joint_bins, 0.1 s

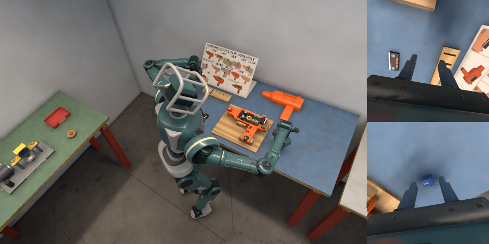R joints 69 38 -72 76 -107 90 34, 545 -249 38, 0 0 -100, 2 -100 0, 48. L joints 124 96 -117 129 -88 97 156, 300 388 156, 0 0 -100, 85 53 0, 47. Torso joints 425. Base. Camera -186 -832 1471, 16 58 -80, 90 -41 -12

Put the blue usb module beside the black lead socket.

127 127 128 127 127 126 127 111 128 128 128 128 128 128 128 109 128 128 128 128
